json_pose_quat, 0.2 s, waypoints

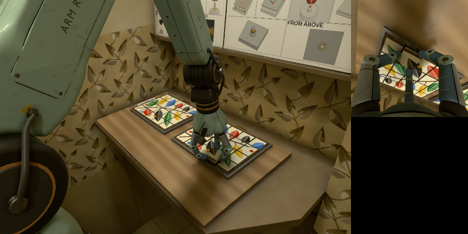R 419 -59 845, 5 -8 -100, 31 95 -6, 45, tips 0 -29 145, 26 15 146, -29 15 146. Base. Camera -68 -288 1294, 70 50 -51, 54 -84 -9
{"arm": {"position": [0.419, -0.059, 0.845], "rotation": [0.031, 0.156, 0.987, -0.036], "gripper": 0.045, "thumb": [0.000, -0.029, 0.145], "index": [0.026, 0.015, 0.146], "middle": [-0.029, 0.015, 0.146]}, "base": [0.000, 0.000, 0.000]}

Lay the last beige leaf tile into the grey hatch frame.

{"arm": {"position": [0.419, -0.059, 0.843], "rotation": [0.030, 0.154, 0.987, -0.038], "gripper": 0.030, "thumb": [0.000, -0.019, 0.142], "index": [0.012, 0.009, 0.141], "middle": [-0.013, 0.008, 0.141]}}
